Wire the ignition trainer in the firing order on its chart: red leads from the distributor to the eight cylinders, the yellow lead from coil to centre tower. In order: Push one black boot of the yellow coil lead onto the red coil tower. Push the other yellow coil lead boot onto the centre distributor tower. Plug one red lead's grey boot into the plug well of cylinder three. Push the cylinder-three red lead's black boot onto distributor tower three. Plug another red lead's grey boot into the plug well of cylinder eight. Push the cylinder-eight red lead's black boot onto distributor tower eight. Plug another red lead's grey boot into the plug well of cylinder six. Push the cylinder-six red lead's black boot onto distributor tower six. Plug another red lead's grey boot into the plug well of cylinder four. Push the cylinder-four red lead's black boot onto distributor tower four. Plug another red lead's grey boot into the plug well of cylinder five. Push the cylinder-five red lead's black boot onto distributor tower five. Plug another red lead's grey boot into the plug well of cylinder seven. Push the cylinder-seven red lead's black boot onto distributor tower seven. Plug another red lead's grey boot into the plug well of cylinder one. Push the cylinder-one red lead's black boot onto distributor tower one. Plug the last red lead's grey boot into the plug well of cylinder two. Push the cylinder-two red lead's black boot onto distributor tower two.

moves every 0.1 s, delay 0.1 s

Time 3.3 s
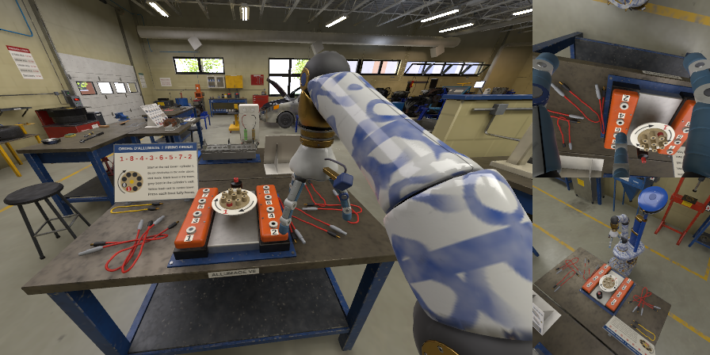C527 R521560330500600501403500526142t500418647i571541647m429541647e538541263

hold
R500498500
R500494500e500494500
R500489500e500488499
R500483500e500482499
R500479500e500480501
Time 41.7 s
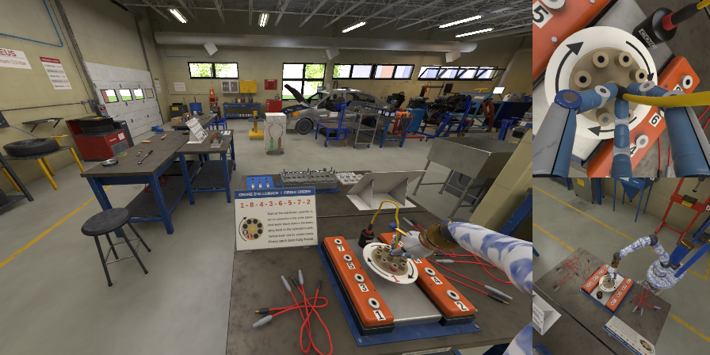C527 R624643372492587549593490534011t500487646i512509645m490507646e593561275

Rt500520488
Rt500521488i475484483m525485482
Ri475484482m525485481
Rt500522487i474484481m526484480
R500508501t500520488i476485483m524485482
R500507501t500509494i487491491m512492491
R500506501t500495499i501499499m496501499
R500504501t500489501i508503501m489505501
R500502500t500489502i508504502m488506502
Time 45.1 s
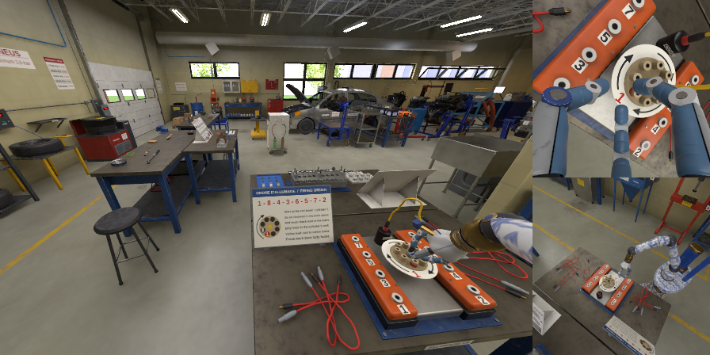C527 R626625356492587549593490534032t500476647i521512647m479512647e581552262

B479546499
B479545499
B481542500
B483538500
B484534499
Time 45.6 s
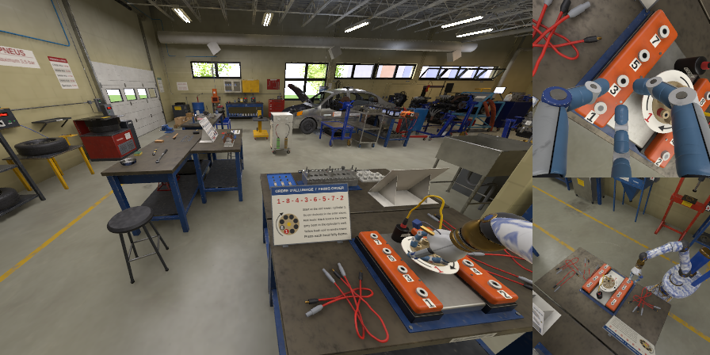C527 R626625356492587549593490534032t500476647i521512647m479512647e582552262

B487529499
B490523500
B493516500
B495509500
hold
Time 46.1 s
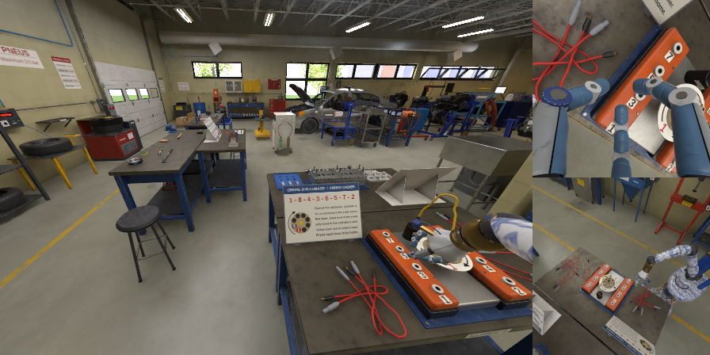C527 R626625356492587549593490534032t500476647i521512647m479512647e584552262

hold
hold
hold
hold
hold
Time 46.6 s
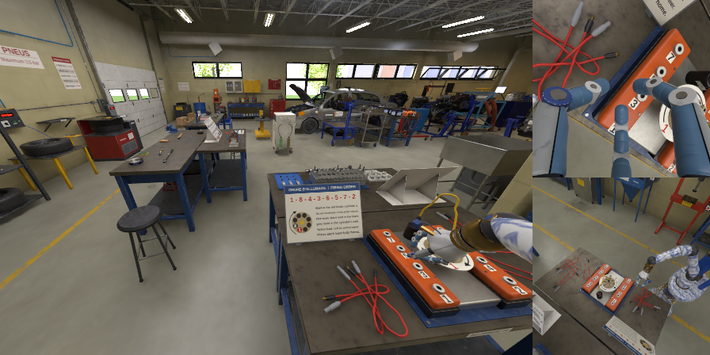C527 R626625356492587549593490534032t500476647i521512647m479512647e584552262

R487491499496512501500t500497500i503502500m497501500
R474485498493524502500
R462492497491530506500
R459507495491531510500
R457519495491531513500
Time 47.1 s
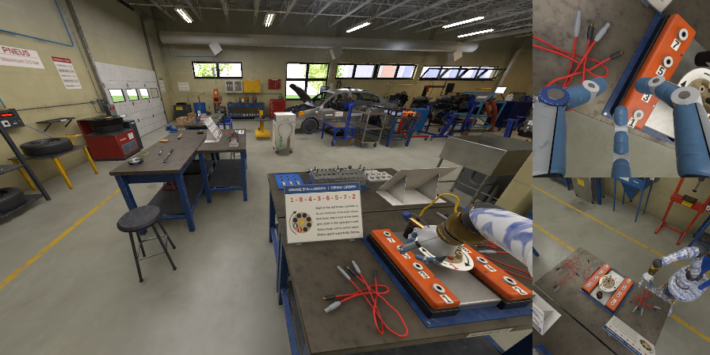C527 R618622355501591543600495507038t500473647i523514647m477513647e573546263

R453525494491531514500
R451531494490531514500
R452535493489530514500
R452539493487530513500
R452542494486530512500
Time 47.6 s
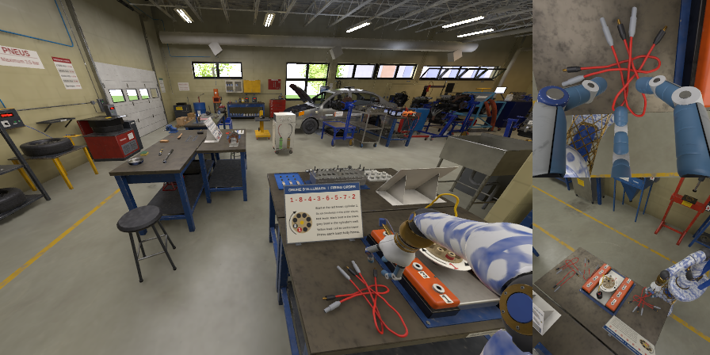C527 R590638351497597525583516447039t500473647i524514647m476513647e562545269

R454546495485529509500
R456550494484529507500e507514532
R461554495483526503500
R469553496484521499500
R482535499489512498500
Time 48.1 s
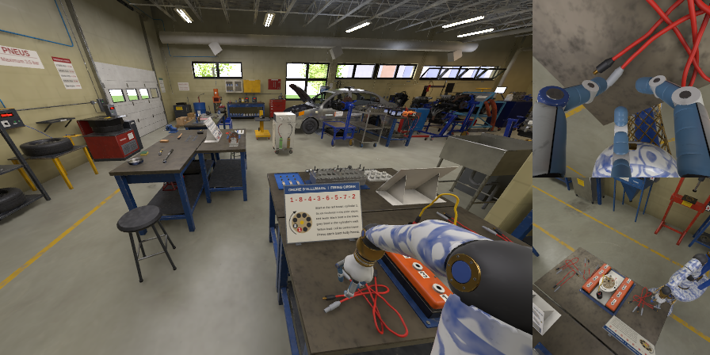C527 R568664347492600500546503411039t500473647i524514647m476513647e564552287

hold
R500500499
hold
R500502499
R501512492502500497500
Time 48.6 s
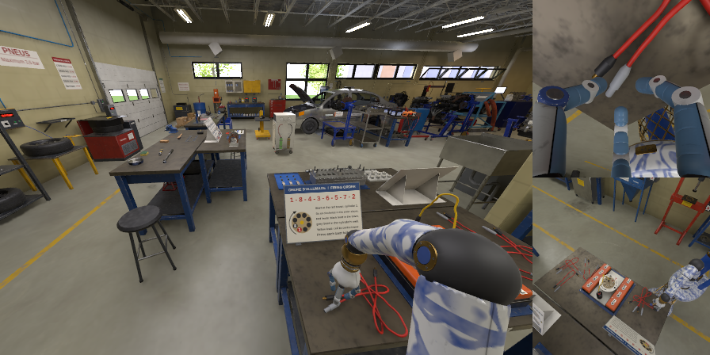C527 R565670347493600494539497408039t500473647i524514647m476513647e564554290

R502522486503500494500
R501524488502499495500
R500520495
R500515499501500499500
R498512499
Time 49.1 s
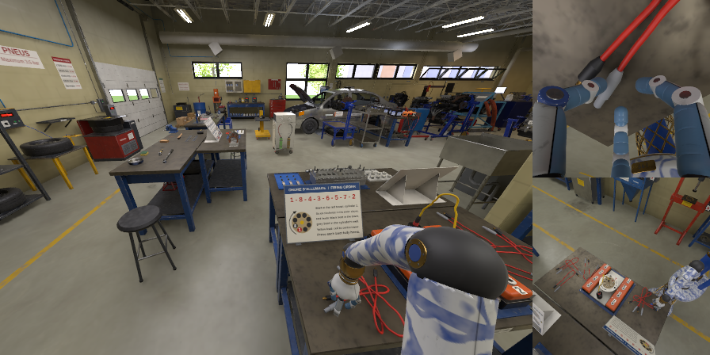C527 R566681343499600496540497408039t500473647i524514647m476513647e562556293

R498509500
R498507502
hold
Rt500499500
hold
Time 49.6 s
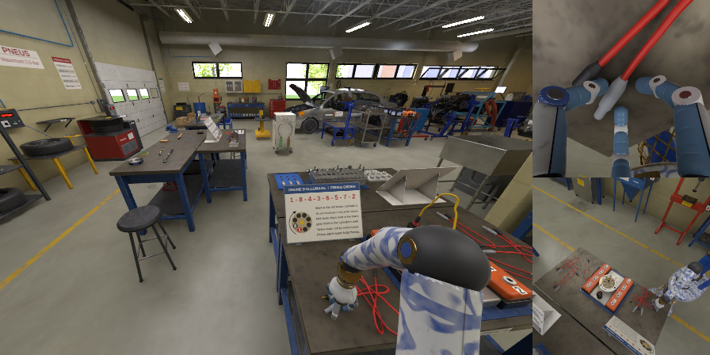C527 R565684343499600497540498408038t500474646i524514647m476513647e562557296

Rt500498500
Ri500499500
Rt500499501i499499500m502499500
R500501501t500506501i494496500m506497500
Rt500511501i490494500m511494500
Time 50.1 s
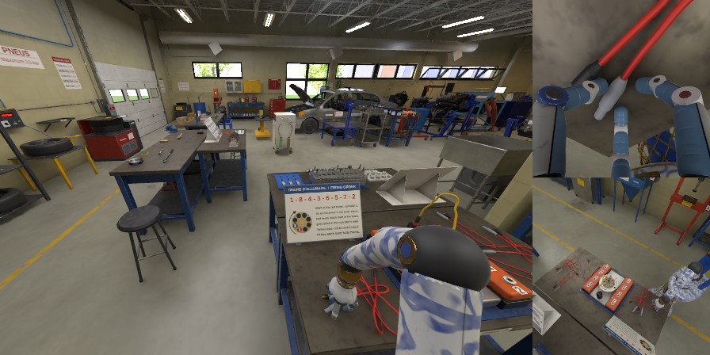C527 R565684343499600497540498408038t500474646i524514647m477513647e562557296

Rt500512500i490494500m511494500
R501501499499500500500t500503499i497498499m504498499
Rt500511494i487493492m514491491
Rt500520488i477486483m523485482
Rt500524485i474484480m526483479
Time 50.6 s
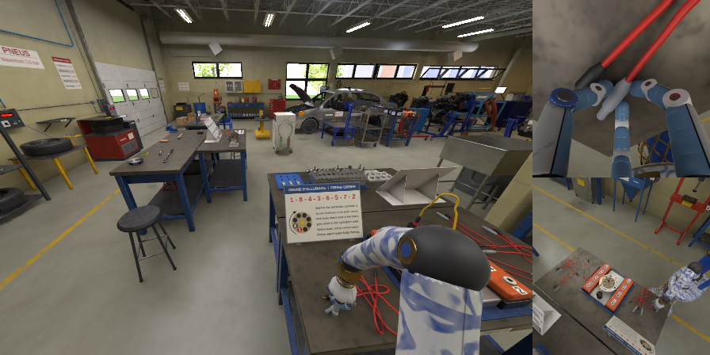C527 R565684343499600497540498408019t500481647i515509646m486509646e562557296

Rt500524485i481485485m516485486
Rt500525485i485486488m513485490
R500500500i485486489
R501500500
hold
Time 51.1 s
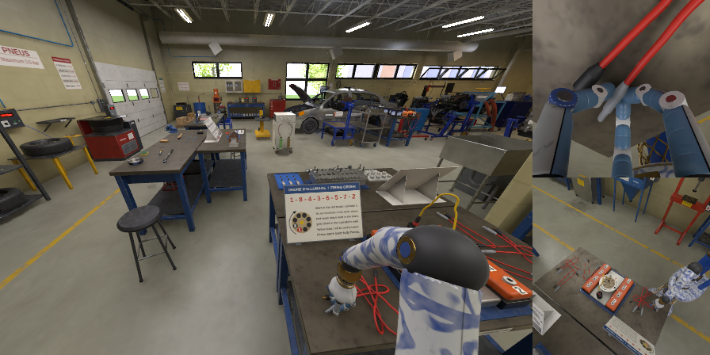C527 R565684343499600497540497408006t500484645i507506642m495506641e562558296

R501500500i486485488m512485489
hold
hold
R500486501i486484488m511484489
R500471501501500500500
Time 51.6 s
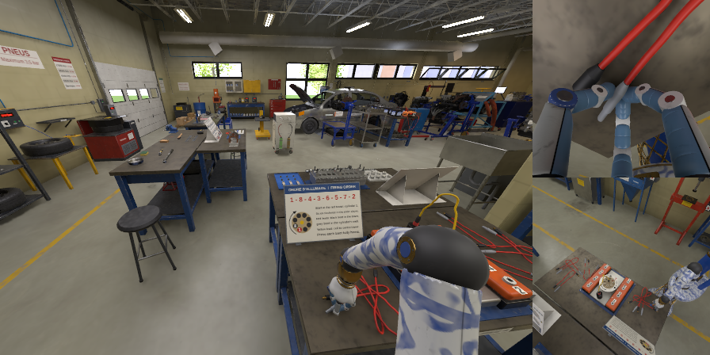C527 R565684343499600497540497408006t500484645i507506642m495505642e563558296

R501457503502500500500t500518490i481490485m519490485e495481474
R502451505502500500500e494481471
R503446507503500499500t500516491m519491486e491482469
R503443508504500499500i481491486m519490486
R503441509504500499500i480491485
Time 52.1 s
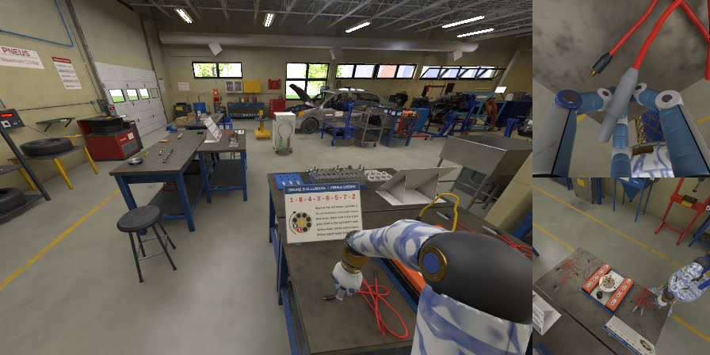C527 R566660346501600502540501408000t500492642i506501641m495502641e557547279

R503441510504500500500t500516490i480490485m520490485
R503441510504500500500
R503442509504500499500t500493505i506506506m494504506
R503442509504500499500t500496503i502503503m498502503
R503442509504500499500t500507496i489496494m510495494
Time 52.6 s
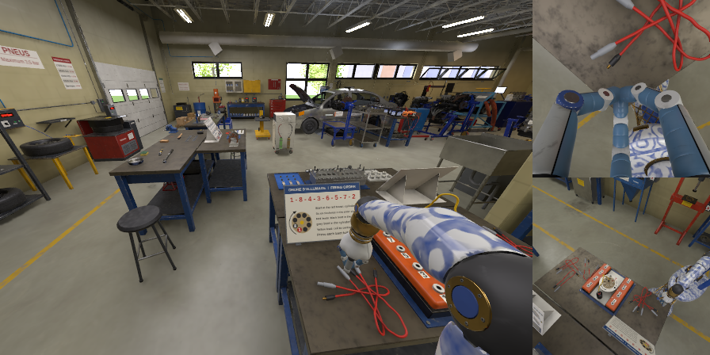C527 R568629351502599510540508409001t500490645i507503644m494503644e551542268

R504442509504500499500t500500501i500501500m500501500
R504447508504500499500t500506497i491496495m508496495
R502468505t500497502i502502502m497502502
Rt500497502i504503503m496503503
Rt500497502
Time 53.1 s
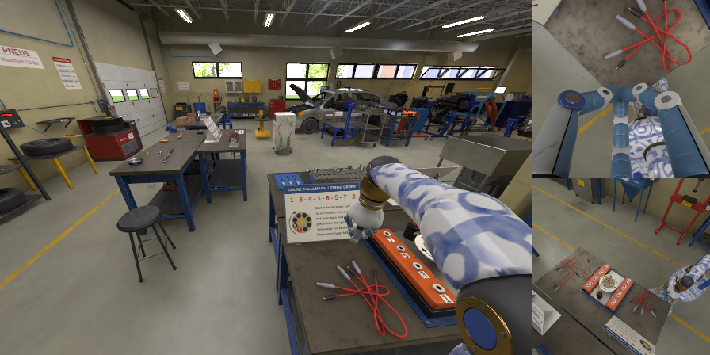C527 R569605354504599516540513409001t500490645i507504644m493504644e550541265

R500502500500501501500t500496501i505503502m495503502
R501522503497505506500t500491500i508505500m492505500
R503547508493510513500t500486500i512507500m488507500
R504562512492515517500t500488500i511506500m489506500
R504563510492518518500
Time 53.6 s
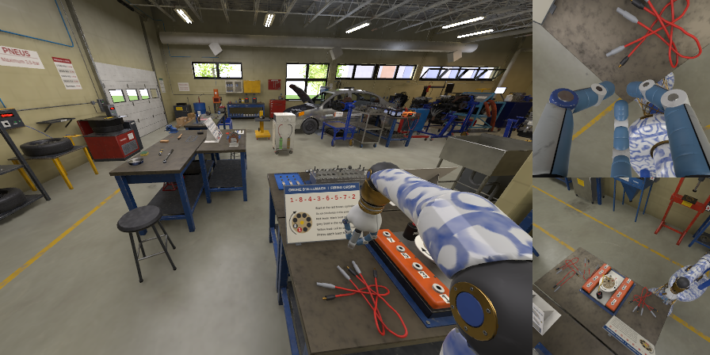C527 R569618356493599510529511405027t500478647i518510646m482510646e556545274

R503562508492519517500
R503564508492520516500
R503564508492520514500
R502563506492520511500e527528529
R502563505492517509500
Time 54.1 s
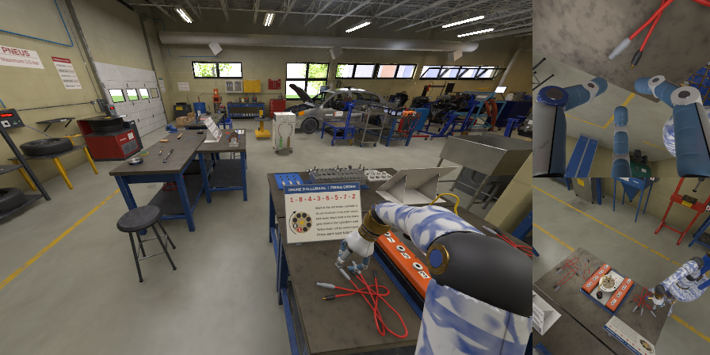C527 R570651360467594502493499400038t500473647i523513647m477513646e570558292

R502560504492513506500
R501540503494508503500
R500515501
R500501499
hold
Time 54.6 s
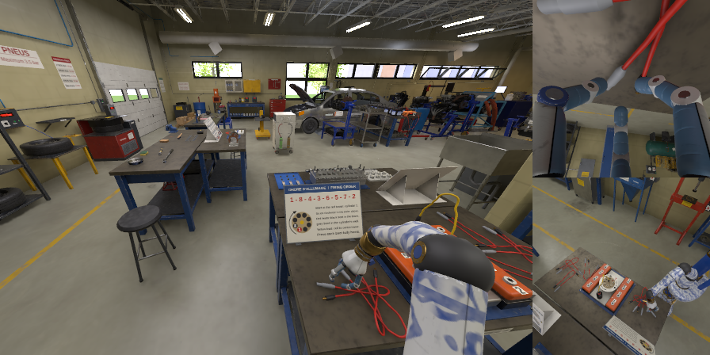C527 R570671362459591498477488403038t500473647i523513647m477513646e575567300

R499501500
R489509500500500498500
R477519500499500497500
R479523501499500497500e485504513
R489521500
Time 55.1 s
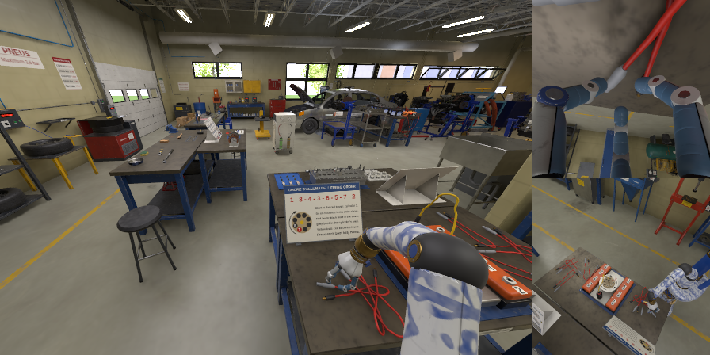C527 R564677362462592497477488403038t500473647i523513647m477513646e571568304

R497516499
R499512497
R499509498
R500507501
R499506502i503502502
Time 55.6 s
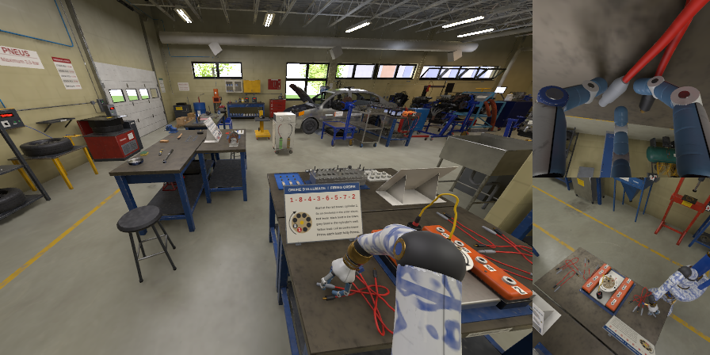C527 R563683362463593498477488404036t500473647i521512645m477513646e571570306

hold
Ri506501503
Rt500498501
Rt500500501i505500503m502499500
Rt500506501i498497502m507496500
Rt500511501i494494502m510494500
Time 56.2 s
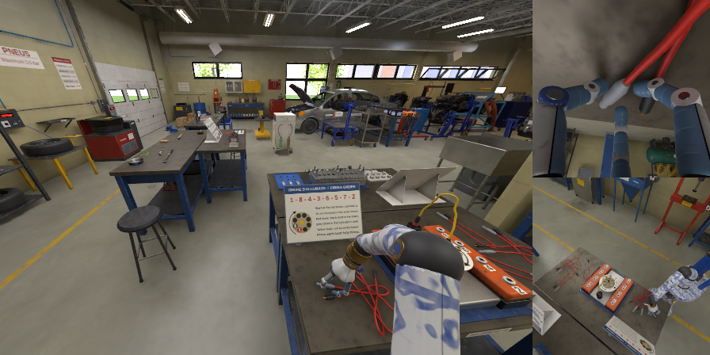C527 R563683362463593498477488403034t500475646i519514645m478513646e571570306

Rt500512500i494494501m510494500
Rt500505500i494494501m505498500
Rt500509496i492492496m513492494
Rt500520490i480485487m524485484
Rt500527484i472481477m531480475
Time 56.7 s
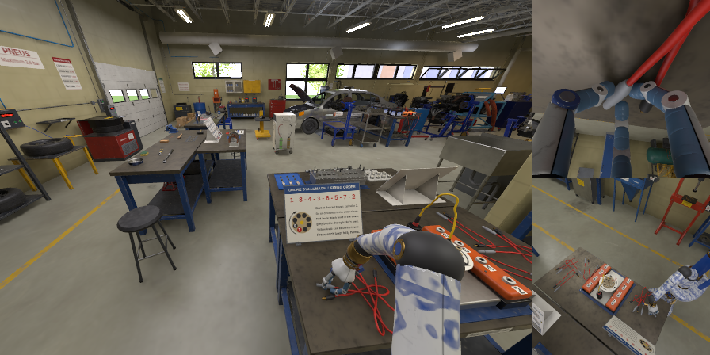C527 R563684362463593498476489403015t500484647i511510646m488509646e571570306

R499504498i475482479m525481478
R499504498i478483481m521483482
Rm520483482
Rt500524486
hold
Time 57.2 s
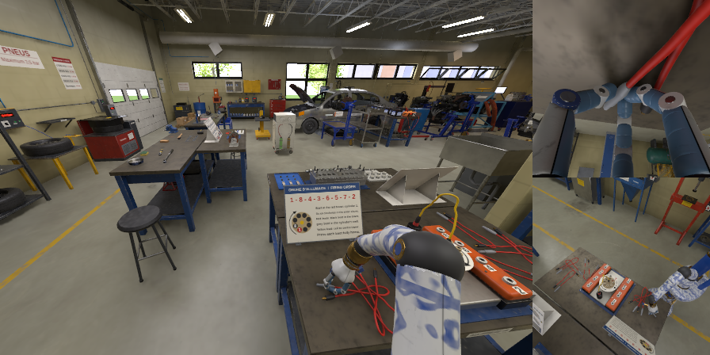C527 R563684362463593499477489403006t500486645i507508643m496507643e571570306

hold
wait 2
R500495499
R500486499
R500478501t500522488i480486484m518485485
R501475501500500500500t500517491i485489489m512488490
